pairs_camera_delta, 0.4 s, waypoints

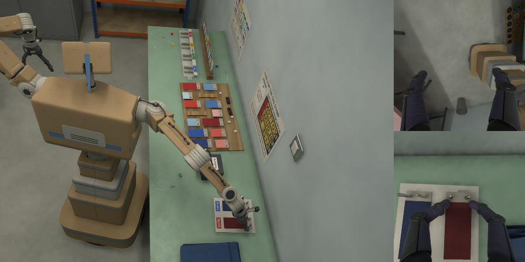R 245 448 1609, 33 57 75, 2 79 -62, 37, tips 0 -26 146, 0 27 147. L -846 -344 1742, -15 60 79, 98 22 2, 126, tips 0 75 146, 0 -74 147. Base. Camera 1528, 15 -60 -79

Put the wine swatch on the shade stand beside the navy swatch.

R: position x=-1 y=+2 z=+3 rotation rx=-0.1 ry=+0.0 rz=+0.0 grip=-15 thumb thumb_x=+0 thumb_y=-1 thumb_z=+0 index index_x=+0 index_y=-1 index_z=-1 | L: position x=+0 y=+0 z=+0 rotation rx=-0.1 ry=+0.0 rz=+0.0 | base forward=+0 left=+0 turn_left=+0.0
